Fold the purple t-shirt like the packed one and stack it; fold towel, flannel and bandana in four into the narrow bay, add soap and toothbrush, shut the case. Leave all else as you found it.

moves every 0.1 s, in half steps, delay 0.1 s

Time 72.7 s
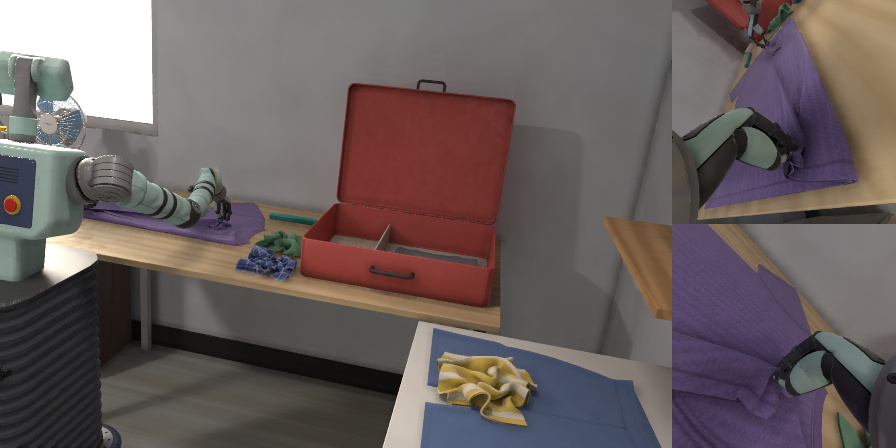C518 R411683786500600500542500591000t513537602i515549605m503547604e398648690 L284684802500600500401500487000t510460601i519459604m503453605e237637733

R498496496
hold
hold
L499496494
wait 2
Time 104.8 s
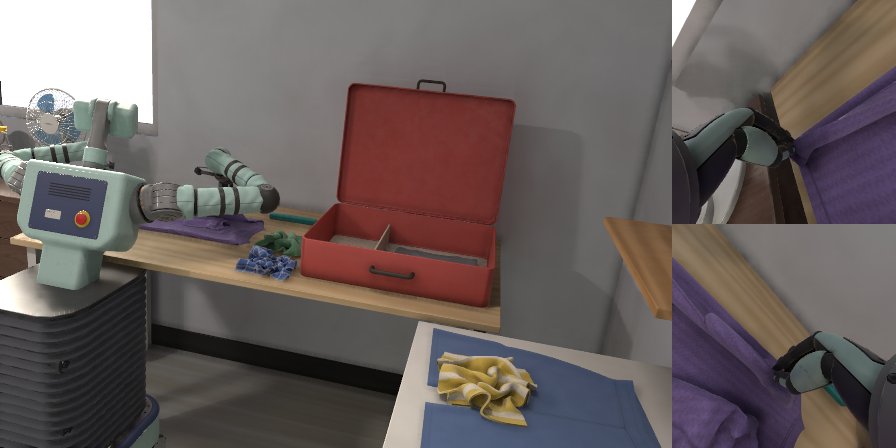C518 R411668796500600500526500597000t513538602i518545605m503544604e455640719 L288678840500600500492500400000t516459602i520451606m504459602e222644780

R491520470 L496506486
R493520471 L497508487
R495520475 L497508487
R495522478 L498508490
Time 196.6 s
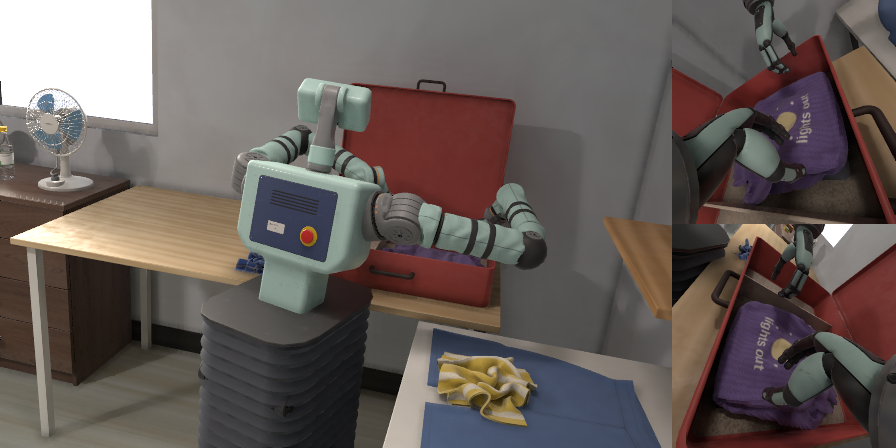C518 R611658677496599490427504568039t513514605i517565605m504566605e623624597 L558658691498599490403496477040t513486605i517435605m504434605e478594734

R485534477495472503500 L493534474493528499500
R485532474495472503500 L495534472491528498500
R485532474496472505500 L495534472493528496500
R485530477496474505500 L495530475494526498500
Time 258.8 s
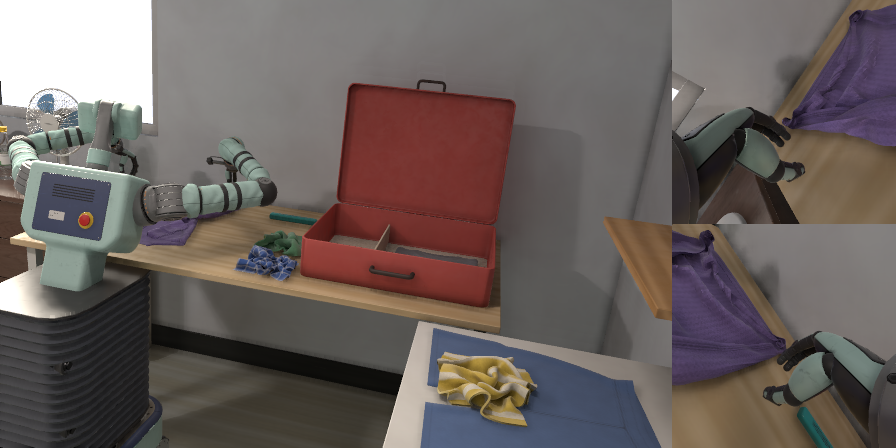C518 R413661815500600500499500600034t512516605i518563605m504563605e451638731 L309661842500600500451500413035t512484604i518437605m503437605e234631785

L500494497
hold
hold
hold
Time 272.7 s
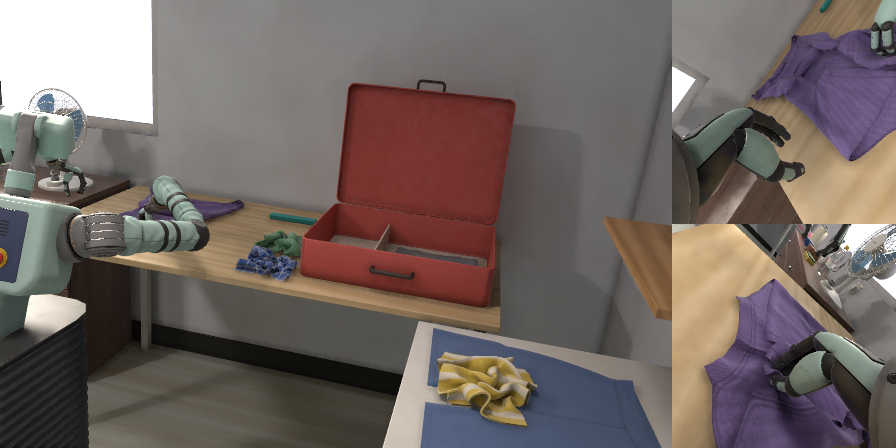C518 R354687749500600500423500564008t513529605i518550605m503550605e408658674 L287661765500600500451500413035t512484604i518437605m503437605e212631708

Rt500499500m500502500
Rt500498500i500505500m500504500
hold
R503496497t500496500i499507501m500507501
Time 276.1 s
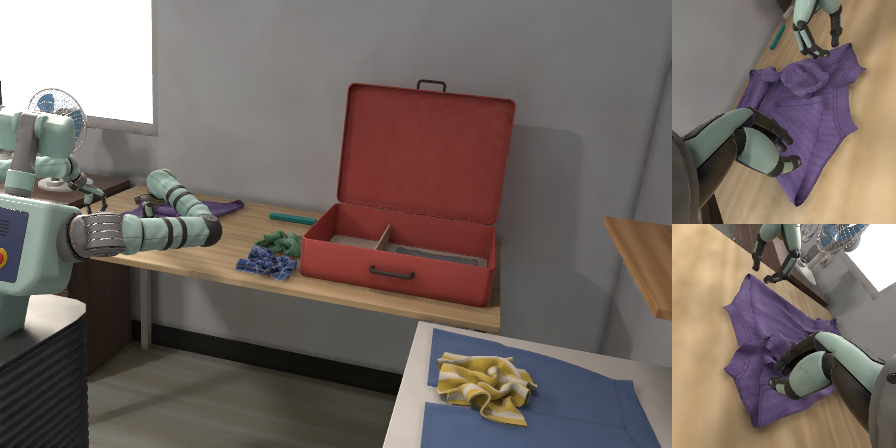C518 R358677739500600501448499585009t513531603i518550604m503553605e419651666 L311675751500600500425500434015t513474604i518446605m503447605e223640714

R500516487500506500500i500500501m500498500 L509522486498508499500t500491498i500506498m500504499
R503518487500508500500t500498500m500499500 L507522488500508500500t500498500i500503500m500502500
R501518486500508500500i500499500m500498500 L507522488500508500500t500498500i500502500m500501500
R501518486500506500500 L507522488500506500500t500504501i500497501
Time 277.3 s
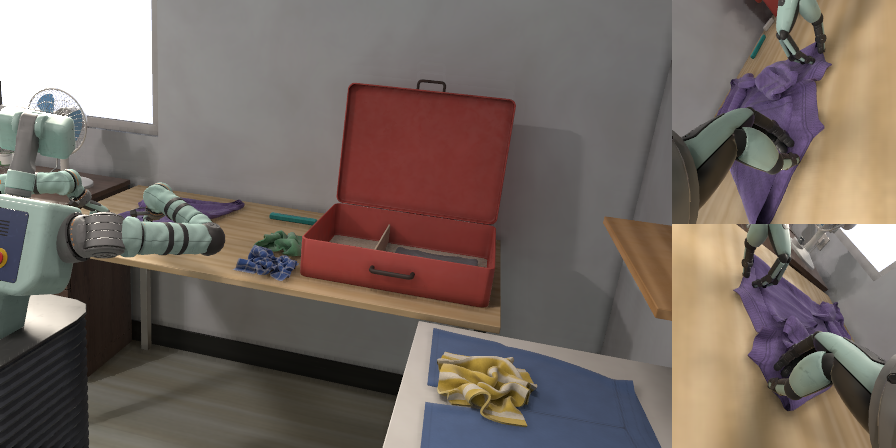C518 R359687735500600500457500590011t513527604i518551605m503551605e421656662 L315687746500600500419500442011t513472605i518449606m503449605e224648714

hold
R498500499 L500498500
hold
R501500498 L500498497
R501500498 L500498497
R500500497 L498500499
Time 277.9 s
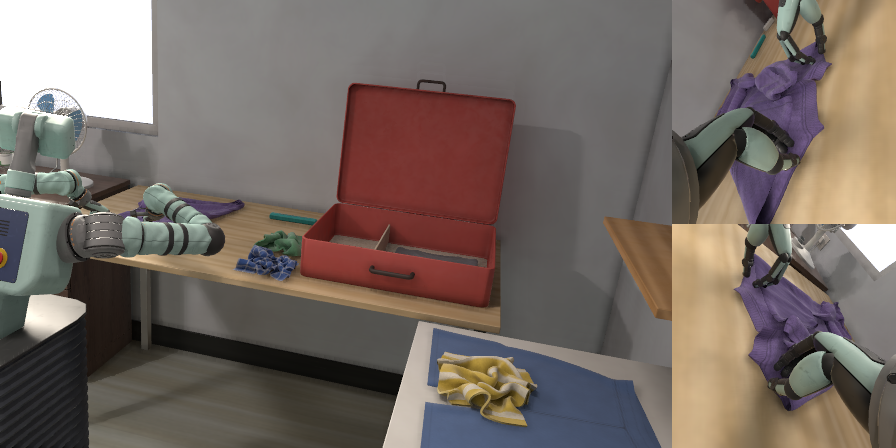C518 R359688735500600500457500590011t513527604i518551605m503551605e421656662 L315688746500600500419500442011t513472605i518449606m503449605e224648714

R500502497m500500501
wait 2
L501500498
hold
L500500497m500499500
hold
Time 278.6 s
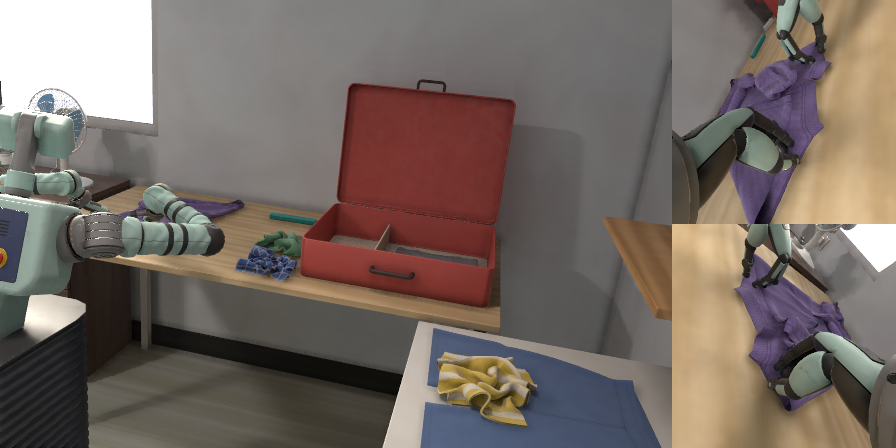C518 R359688735500600501457500590011t513527604i518551605m503551605e421657662 L315688746500600500419501442010t513472605i518449605m503450605e224648714

hold
R501504496
R505502491 L497500495i500500499
R510502488 L496500492
R513502485i500499500m500501501 L496500489
R513502485 L497500487i501500500
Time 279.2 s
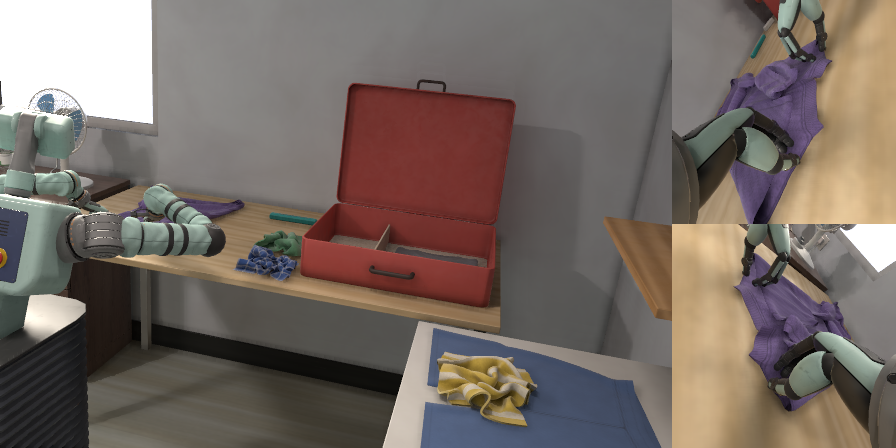C518 R360688734500600501457499590011t513527604i518551605m503551605e422657661 L315688746500600501419501442011t513472605i518449605m503449605e224648714

R511502486 L499500489
R510502485 L498500490
R510502485 L496502489
R511502486 L496502489i500500501
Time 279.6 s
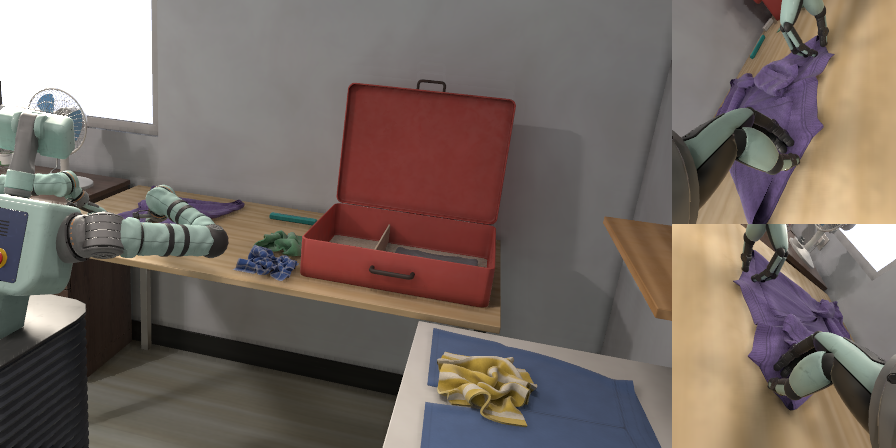C518 R363688731500600501457499590011t513527604i518550605m503551605e425656658 L314688744500600501419501442011t512472605i518449605m503449605e223648714

R511502486 L496502489499500502500
R508502484m500501501 L496502486i499500501
R504502480i500500499 L495502481
R498502475 L494502476
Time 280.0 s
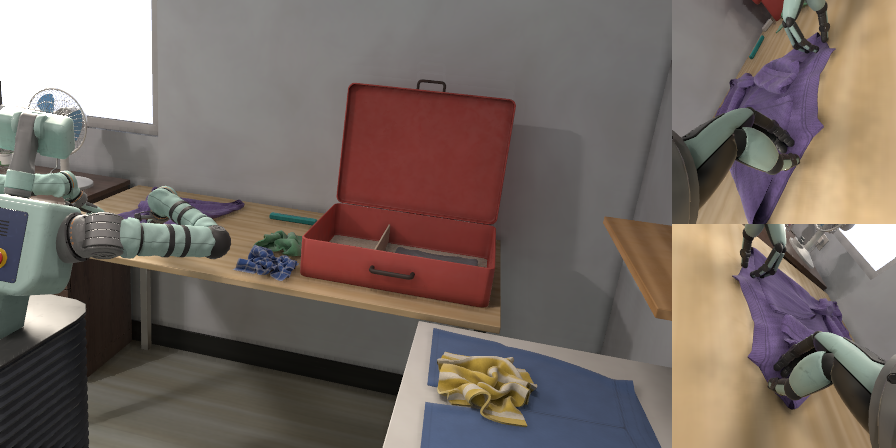C518 R365688728500600501457499590011t513527604i518550605m503551605e427656655 L313688742500600501419501442011t512472605i518449606m503449605e222648713

R496502473i501501500 L493502474
R496502473i500501500 L492502472
R495502472 L492500472i500501499
R493502474 L493500474m500501500
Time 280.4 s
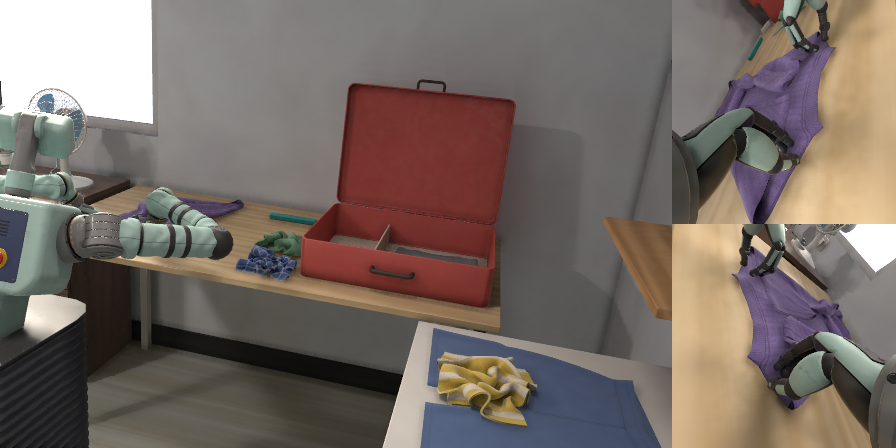C518 R364688723500600501457499590011t513527604i518551605m503551605e429655653 L312688737500600501419501442011t512472605i517449606m503449605e219647712

R495502475m500500501 L493502474
R495502475i500500501 L493500474i501500500
R495502472 L493500474m500500501
R495502472 L493500474
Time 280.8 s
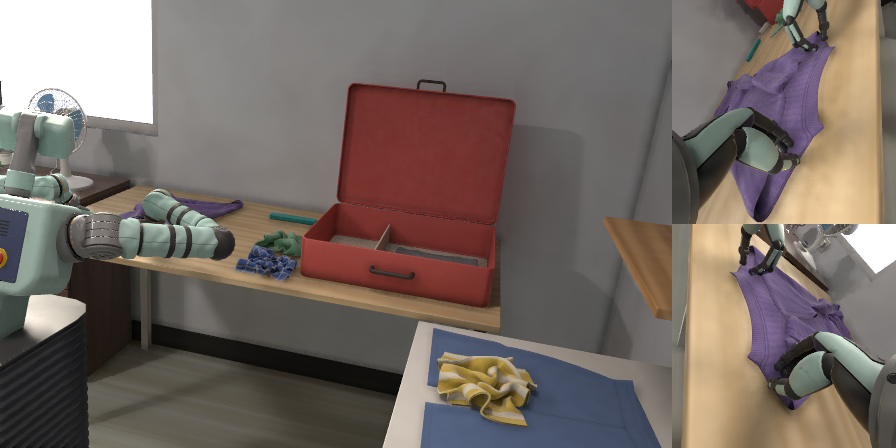C518 R363688718500600501457499590011t513527604i518551605m503551605e430654650 L311688731500600500419500442010t512472605i517449605m503449605e217647711

R493502474 L493500474
R493502474 L493502474
R495502475 L493502474
R496502473 L492502472
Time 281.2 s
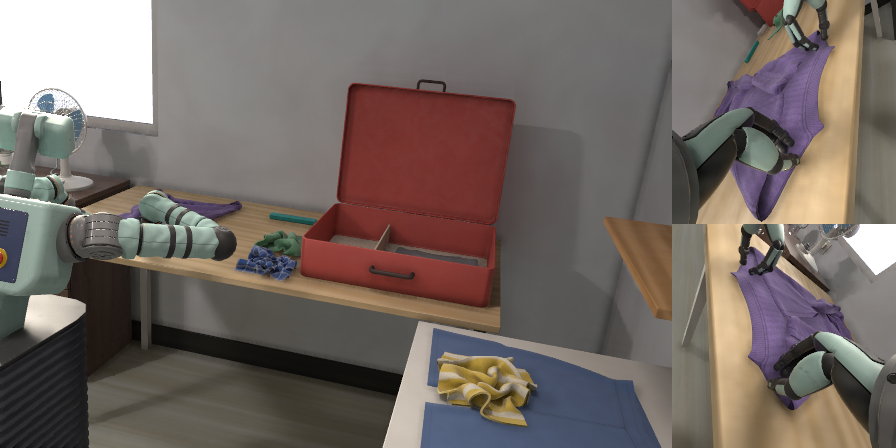C518 R362688713500600501457499590011t513527604i518551606m503551606e432653648 L309688726500600501419500442010t512472605i518449605m503449606e216646710

R495502472i500500499 L492502472
R493502474 L493502474i499500500
R495502475 L493500474
R495502475 L493502474
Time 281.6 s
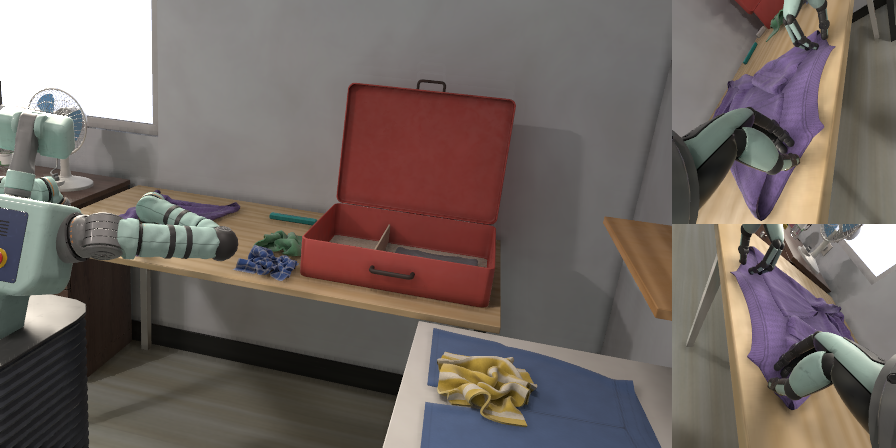C518 R361688708500600501457499590011t513527604i518551605m503551606e433653646 L308688721500600501419501442010t512472605i518449605m503449606e214646709

R496502473 L493502474m500499500
R496502476 L494500476
R496502486 L496500486
Ri500500501
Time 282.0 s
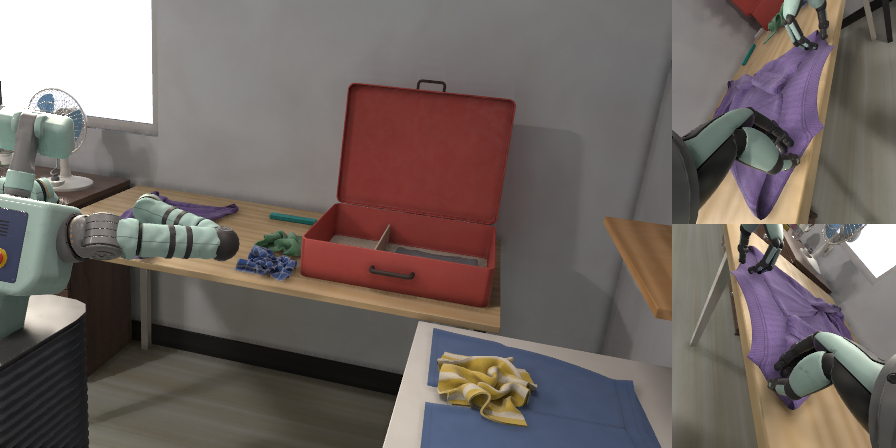C518 R361688703500600501457499590011t513527604i518551605m503551606e434652644 L307688716500600501419500442011t512472605i517449605m503449605e213645709

Rm500501500 Li501501500
Rm500501500
hold
R500496497 L500496497i501500500
R500488500 L498486499i500499500
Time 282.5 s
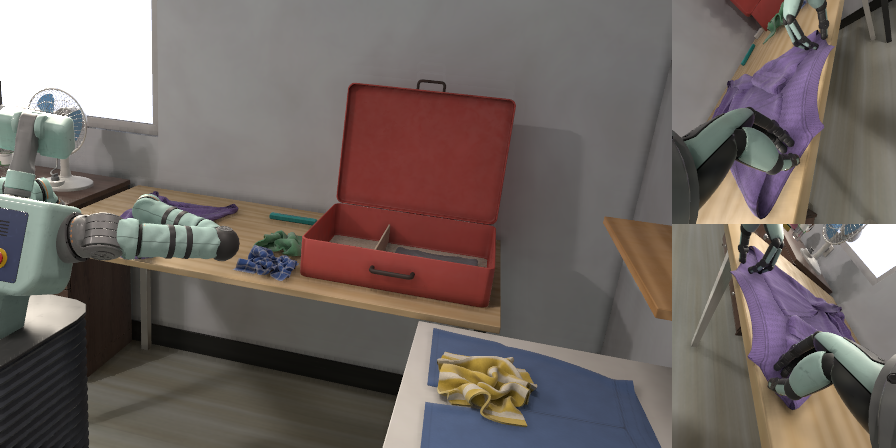C518 R360688702500600501457500590011t513527604i518551606m503551605e434652644 L306688716500600500419500442011t512472605i518449605m503449605e213645709

R500478503i500501499m500501500 L499476502t500501500
R500472503 L500472503
R502472501t500499500i500501500 L500472503m500499500
R503472503 L499472504
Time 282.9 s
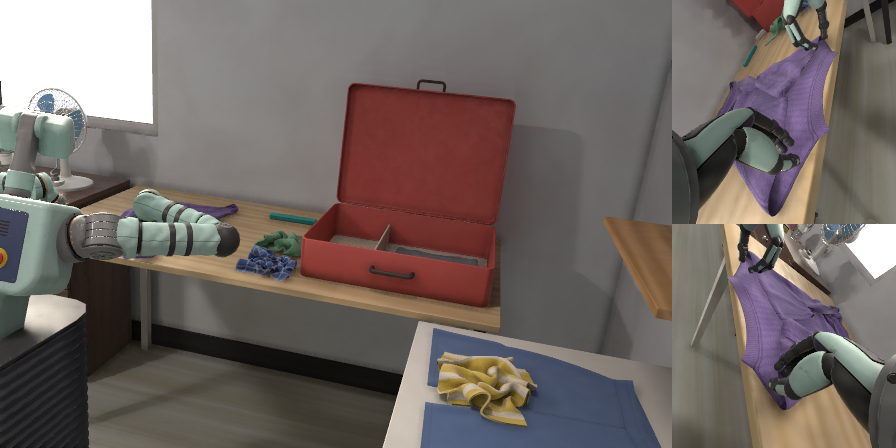C518 R361684703500600500457500590012t513527604i518552605m503552605e434649644 L306683717500600500419500442012t512473605i518448605m503448606e213643709

R507472511500504500500t500497500i500502500m500502500 L499472514500498500500t500502500i500498500m500498500
R517474530500510500500i500502500 L498474537500490500500
R526474547500516500500t500497500i500503500m500503500 L495474556500484500500t500504500i500496500m500497500
R529474553500518500500 L496474561500482500500
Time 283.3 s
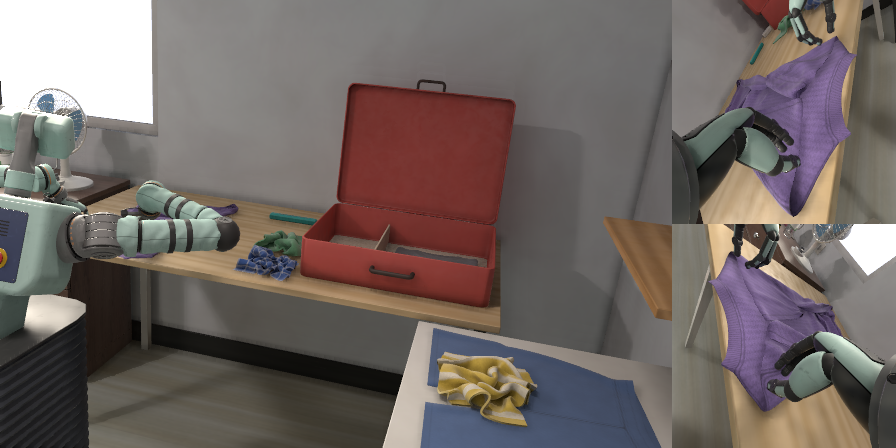C518 R364678708500600500462500592016t513525604i518554605m503554605e434646645 L306678723500600500422500438015t512475605i518447605m503446606e213639709

R529474553500518500500t500497500i500503500m500503500 L496474561500482500500t501503500i500497500m500497500
R529472553501518498500 L496474561500482500500t501503500i500498500m500497500
R530472551501518498500t500496500i500504500m500504500 L496472561503482500500t500503500i500497500m500497500
R529472550500518500500 L496472561503482500500t500503500m500497500
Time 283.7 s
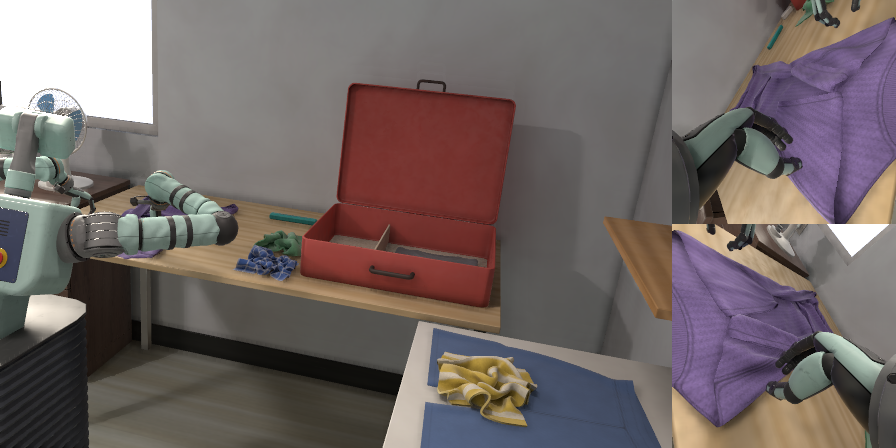C518 R370673720500600499475501597022t513522604i518557605m503557605e432643650 L305673737500600499431499428023t513478605i518443605m503443606e215637710

R530474551501520498500t500496500i500504500m500504500 L496474561501482498500t500503500i500497500m500497500
R530474551501520498500 L496474561500482500500t500503500i500497500
R529478553503516500500 L495478563500484500500m500498500
R529490555503512500500 L496490564503488500500
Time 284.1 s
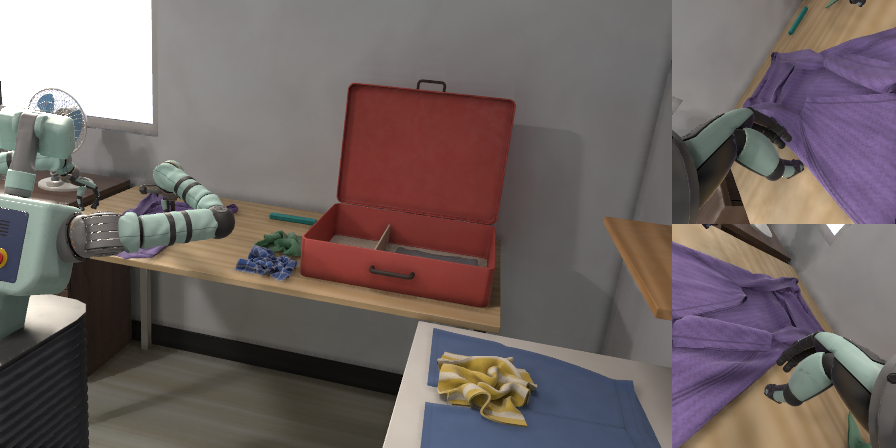C518 R377667732500600499489501599030t513518604i518561605m503561605e429641655 L304667751500600498441499419029t513481605i518440605m503440606e219635712

R530502558501510498500t500499500i500501500m500501500 L500502565503490500500t500502500i500499500m500499500
R528506560501508498500 L502506567503492500500t500501500
R528506560503508500500t500499500i500501500m500501500 L502506567503492500500t500501500m500499500
R528506560503508500500 L500504565503492500500
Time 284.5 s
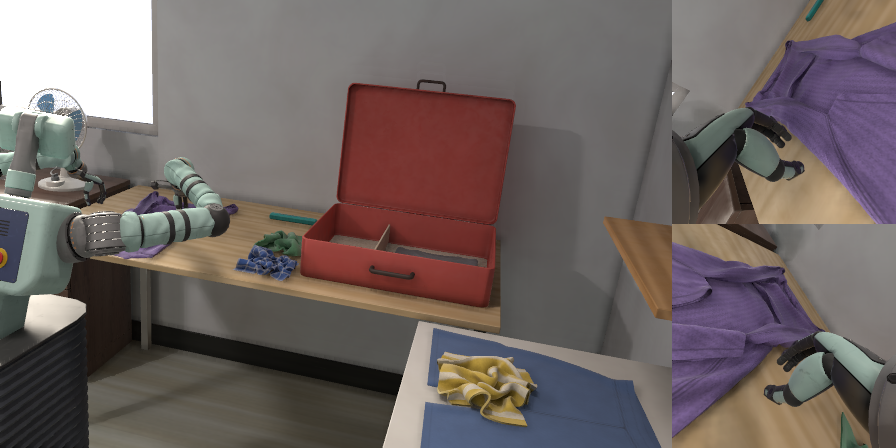C518 R384668746500600499496501600032t513517604i518562605m503562605e424642661 L304668767500600499447499415032t512483605i518438605m503439606e225636715

R524504549501506498500 L501504555503494500500
R512500523 L500502528
R502498504
hold
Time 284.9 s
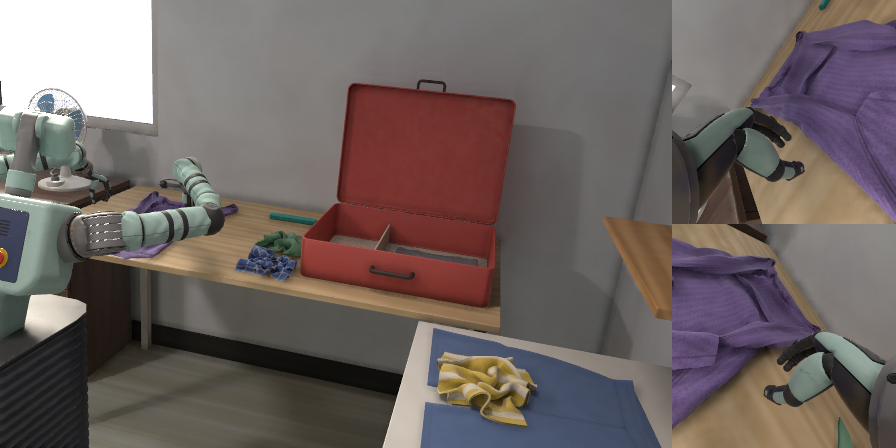C518 R388669755500600499500501600033t512517604i518562605m503562605e420643666 L304669777500600499450499413032t512483605i518438605m503438606e231638717

hold
L500498497500500500500
hold
hold
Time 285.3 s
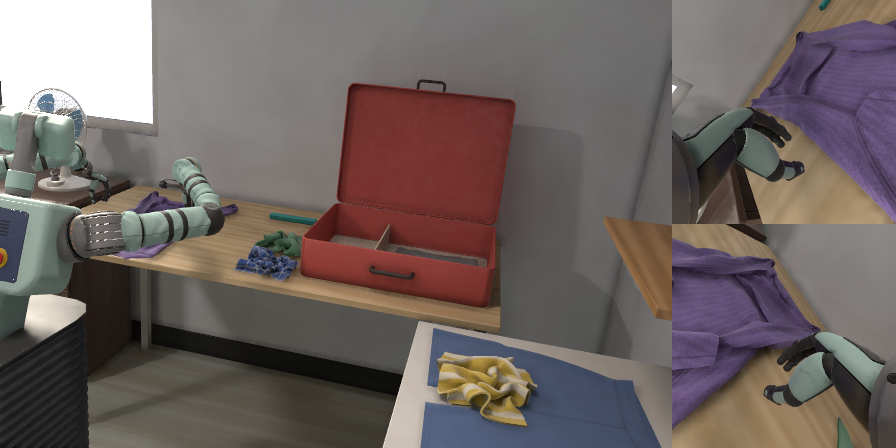C518 R388669755500600499500501600033t512517604i518562605m503562605e420643666 L304669776500600500450500413032t512483605i518438605m503438606e230638717

hold
B501500500
B506500500
B515500500
R500502503 B523499500
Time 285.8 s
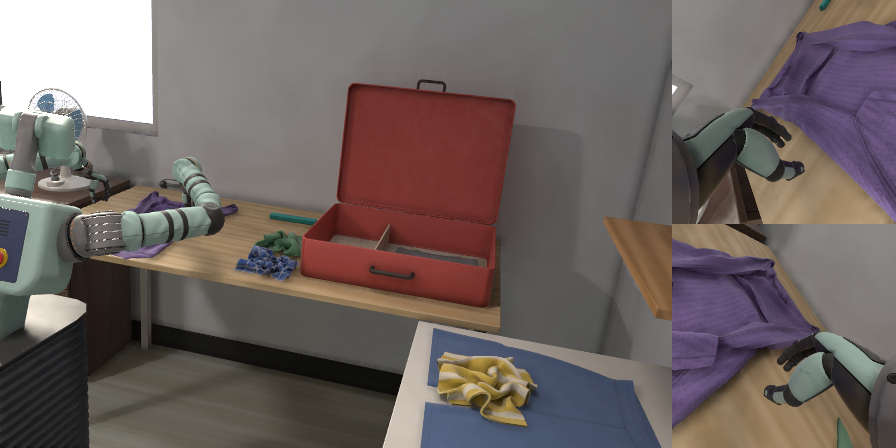C518 R388669755500600500500500600033t512517604i518562605m503562605e420643667 L305669777500600500450500413033t512483605i518438605m503438606e231638718

B531499500
B538499500
B544499500
B549499500
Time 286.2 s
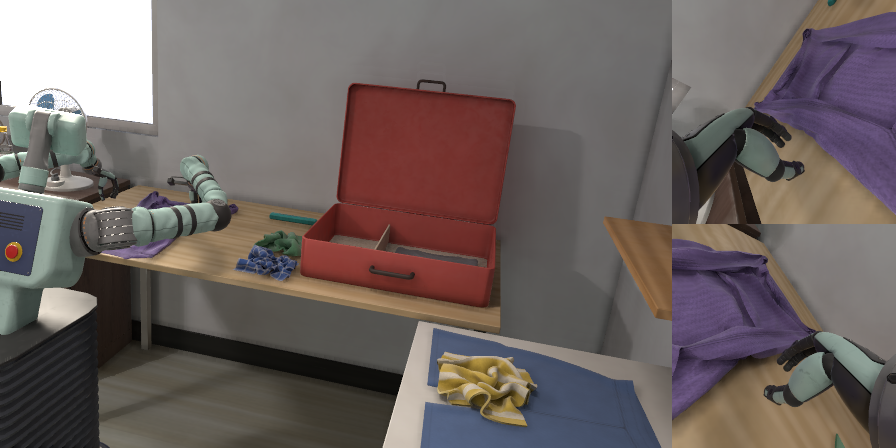C518 R392669768500600499500501600033t512517604i518562605m503562605e424643680 L309669790500600500450500413033t512483605i518438605m503438606e235638731

B553499500
B555499499
B556499499
B556499500
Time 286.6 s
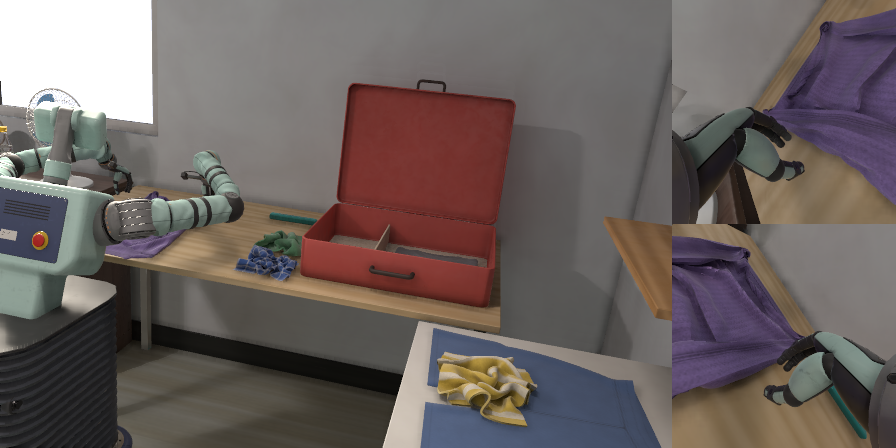C518 R398669790500600499500501600033t512517604i518562605m503562605e430643702 L315669812500600500450500413033t512483605i518438605m503438606e241638753

B554499500
B551499500
B547499500
B541499500
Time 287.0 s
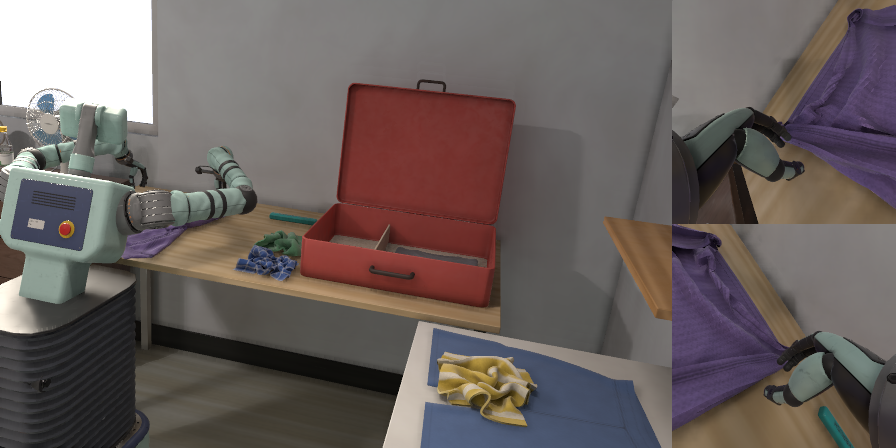C518 R405669813500600499500501600033t512517604i518562605m503562605e437643725 L322669835500600500450500413033t512483605i518438605m503438606e248638776

B534499500
B527500500
B519500500
B511500500
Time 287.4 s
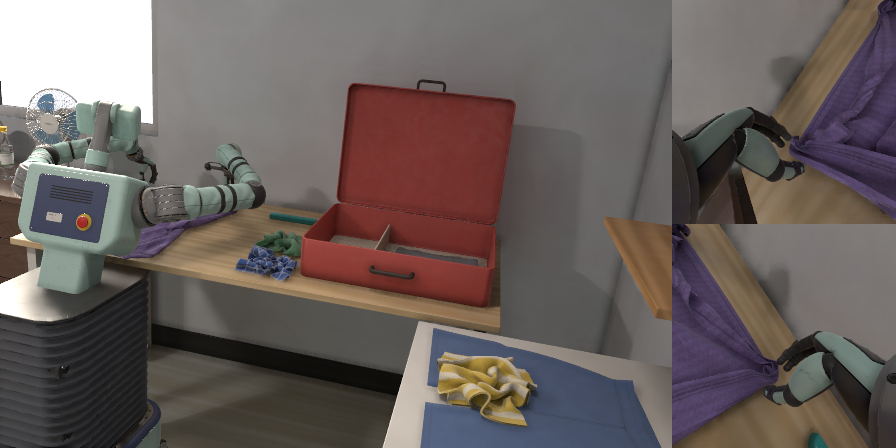C518 R410670828500600499500501600033t512517604i518562605m503562605e442643740 L326669850500600499450500413033t512483605i518438605m503438606e252638790

hold
hold
hold
hold
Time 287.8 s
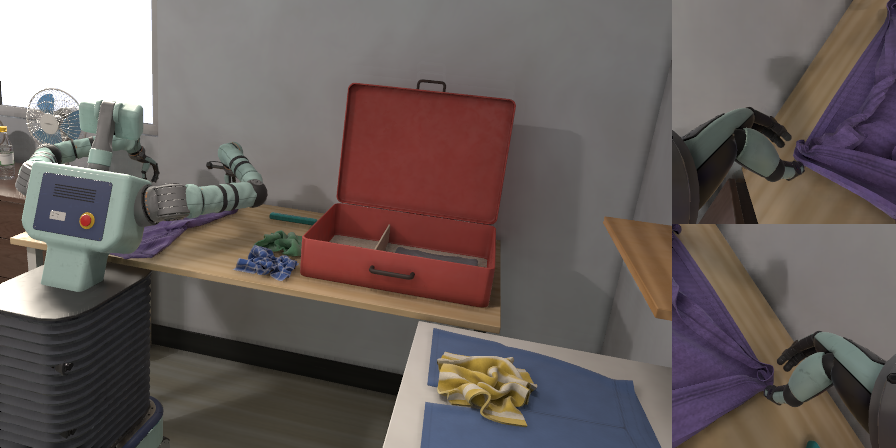C518 R410669831500600499500501600033t512517604i518562605m503562605e442643743 L327669853500600500450500413033t512483605i518438605m503438606e252638793

hold
R499510502500486500500 L502510501500514500500
R496518502500470500500 L504518501500528500500
R495522503502466501500 L506522502500534500500
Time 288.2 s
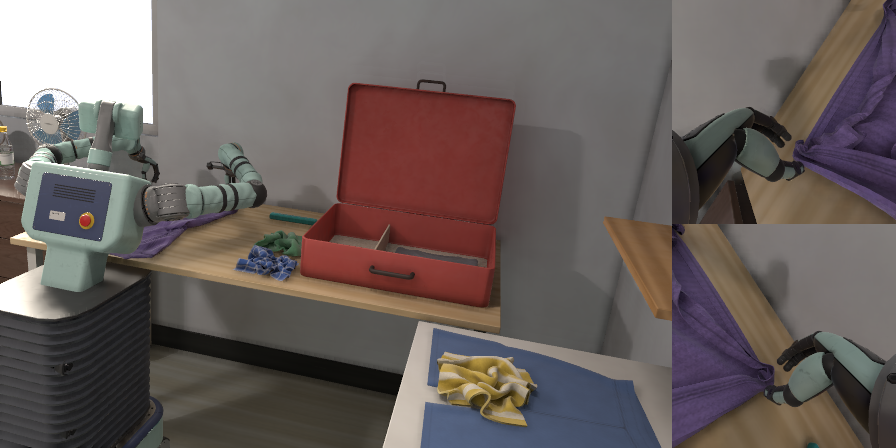C518 R410670831500600499495501600033t512517604i518562605m503562605e442644743 L327670853500600500446500416033t512483605i518438605m503438606e253639793

R495524506502466501500 L507524504500534500500
R495524503500466500500 L509524502501534498500
R495524503500466500500 L506524502501534498500
R495524503502466501500 L506524502500532500500
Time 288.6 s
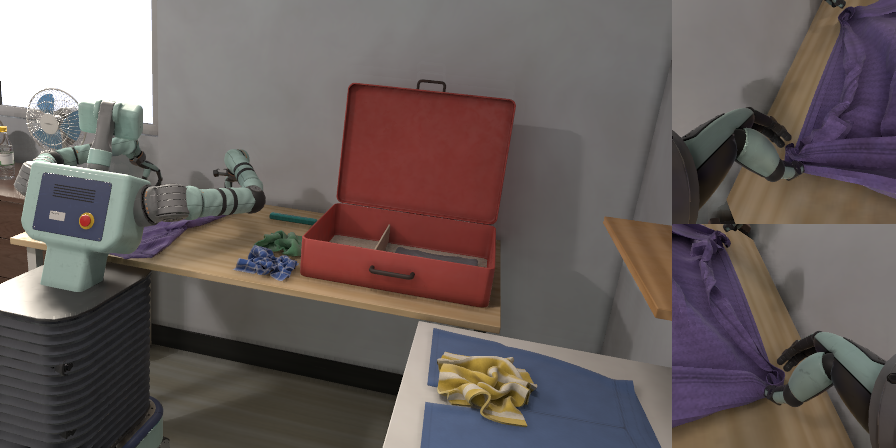C518 R409676833500600500469501595033t512517604i518562605m503562605e441649743 L329676854500600500426500433033t512483605i518438605m503438606e254644793

R496522505502468501500 L507524501500530500500
R497518500500480500500 L504520498500520500500
R498516499500490500500 L498516499500510500500
R500514497500494500500 L498512499500506500500
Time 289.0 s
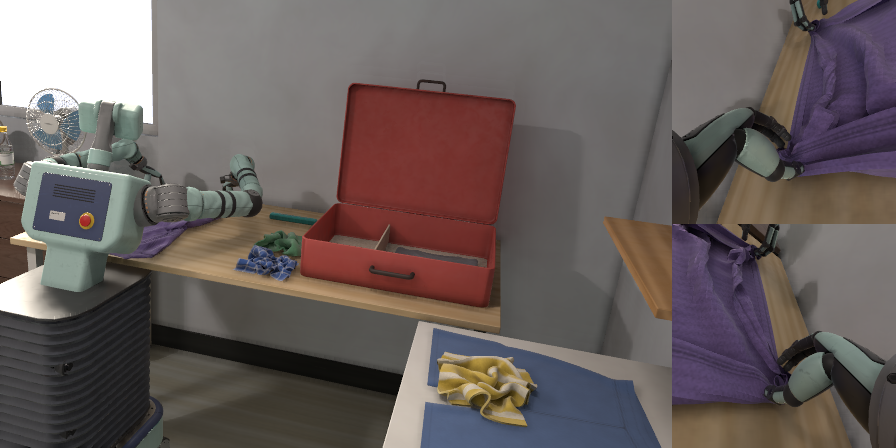C518 R408682834500600500449500586033t512517604i518562605m503562605e438653745 L330682855500600499414500450033t512483605i518438605m503438606e257649794

R500512497500496500500 L500512497500504500500
R500514497501496498500 L500514497501504498500
R500512497 L500512497503504500500
R500506497500498500500 L500506497
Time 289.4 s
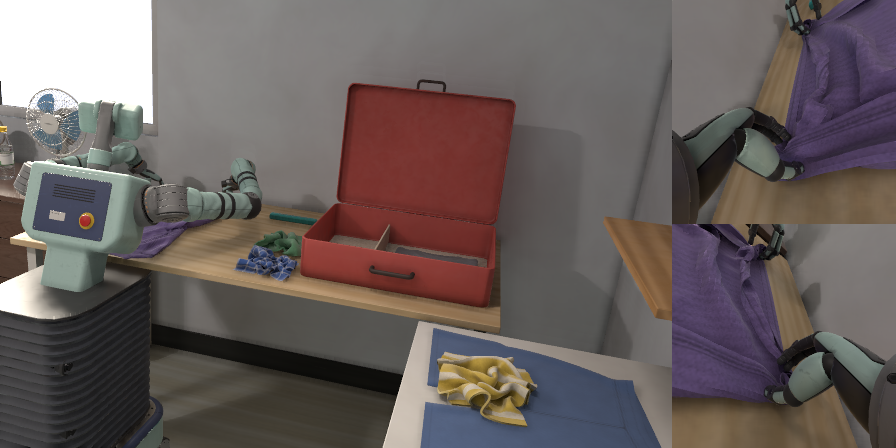C518 R408686834500600500446500584033t512517604i518562605m503562605e438655745 L330686855500600500412500453033t512483605i518438605m503438606e258651794

hold
hold
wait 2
R497500497 L500498497
L500500497
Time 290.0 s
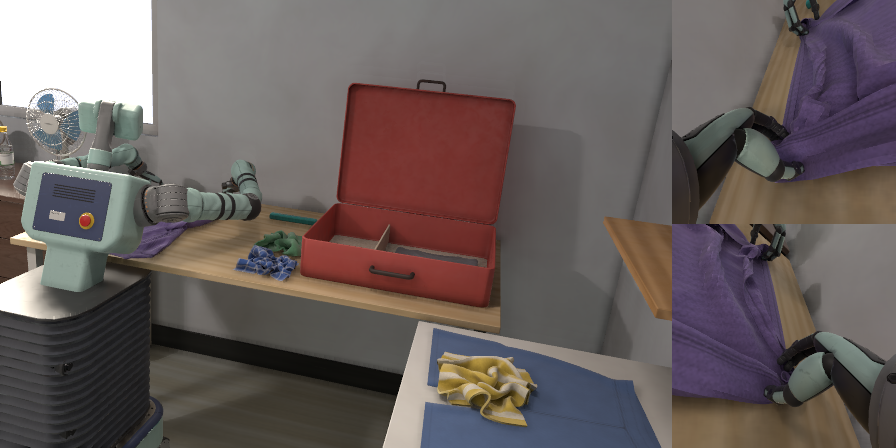C518 R409687834500600500445500583033t513517604i518562605m503562605e438655745 L330687855500600500411500454033t512483605i518438605m503438606e258652794

R500500497 L498502496
R500500497
R500502497t500499501 L498500499i499499500
hold
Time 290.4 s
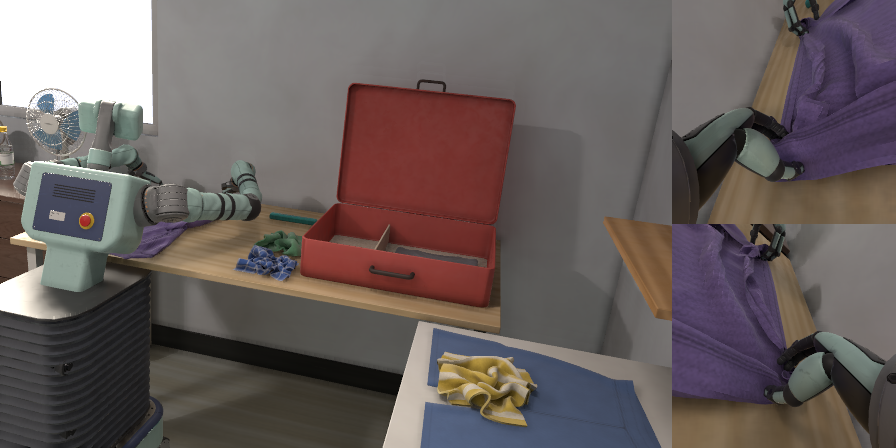C518 R408687834500600500445500583033t513517604i518562605m503562605e438656745 L330688855500600500411500454033t512483605i518438605m503438606e257652793

L500502497
R500502497t500498500
R500504497 L498502499
Lt500501500
Rt501497500 L500504500499500502500m500500499
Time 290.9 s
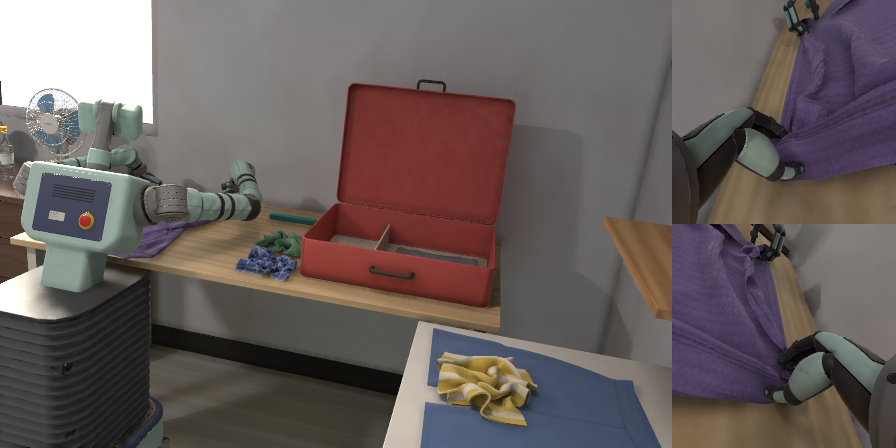C518 R408688834500600500445500584032t512517604i518562605m503562605e438656745 L330688855500600501411501454033t512483605i517438605m503438606e258652793

hold
Rt501497501m501500501
hold
Rt501497501 Li500499500
Lt501500500m500500501
Rt501500500i500499500m500498500 Lt501498500i500501501
Rt501504500i500497500 Lt501494499i500503500m500501500
Rt501510498i500494499m500496499 Lt501485497i500509499m500504499
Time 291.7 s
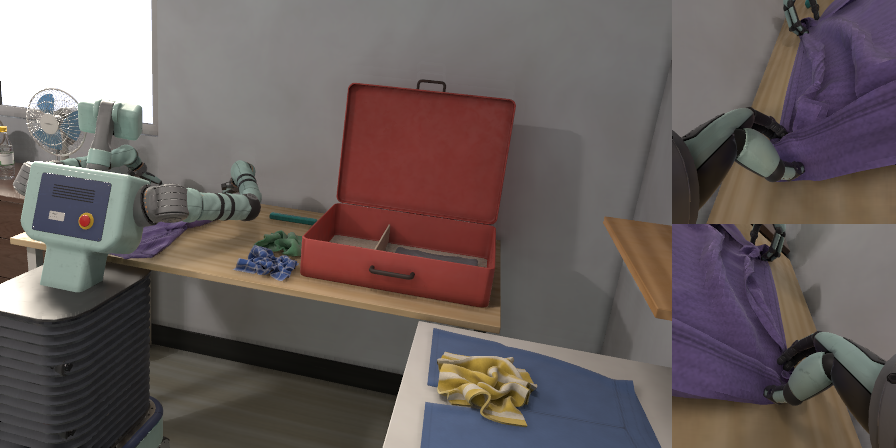C518 R408688834500600500445500584032t512517605i518562605m504562605e437656745 L330688855500600500411500454033t513484605i518438605m503438605e258652794

R500502500t501515496i500492498m500495498 Lt501480495i500513497m500507498
Rt501514497i500493499m500495499 L498502499t501483495i500512497
R498502499t501513496i500492498m500495499 Lt501488497i500509498m500506499
Rt501510497i499493498m500495499 Lt500496499
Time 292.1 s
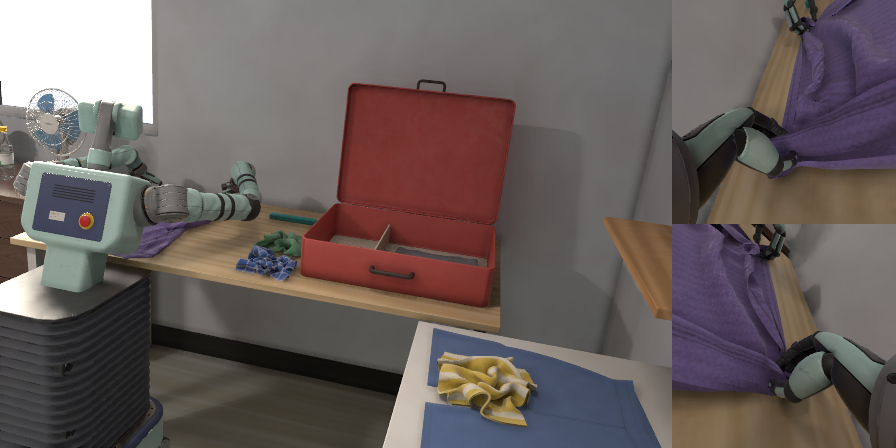C518 R408688834500600500445500583015t513529602i518554604m504558604e437656745 L330688855500600500411500454008t514466601i518448603m503444604e258653794

Rt501512496i499492498m500494499 L498500496t500499500
Rt500507498i500495499 Lt500501501i500502500m500502500
R500502497t500502500i500498500 Lt500503502i500500501m500501501
Rt500499501i500499500m500498501 Lt500504502i500499501m500500501
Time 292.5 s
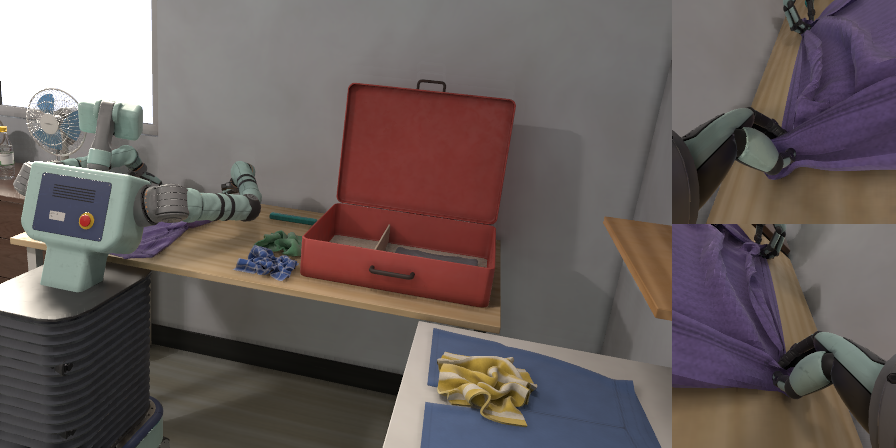C518 R408688834500600500445500583002t514536600i517549603m504552603e437656745 L330688855500600500411500454005t514465601i518450604m503447604e258652794

Rt499496502i500501501m500499501 L498502499t499504502
Rt499496502 Lm500501500
R501504498t499495502i500502501m500500501 Lt499503501
Rt499492503i500503502m499501502 Lt499505501i500498501
Rt499496502i500502501m500502501 Lt500501501m500500501
Rt500501500i500498499m499500500 Lt500497499i500501500m500501500
R503504497t500505499i500496499m500499500 Lt501492498i500503499m500502499
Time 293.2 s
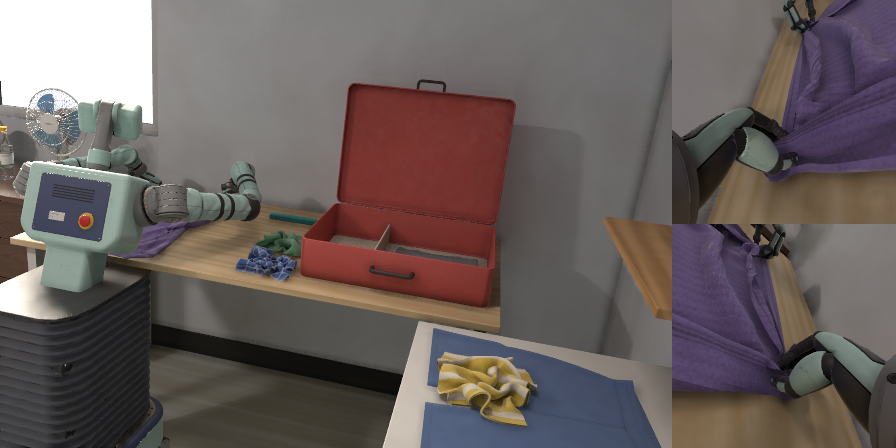C518 R408688834500600500445500583007t513532603i517551605m504552605e437656745 L330688855500600500411500454009t513470604i518449604m503447605e258652794

Ri500496499 Lt501492498i500504499m500503499
R501504498t501510496i500493498m500496499 Lt501487495i499508497m501505498
Rt502518492i500488495m500493498 Lt502481491i499513495m501507497
Rt502521490i499486494m500492497 Lt503479489i499515494m501508497
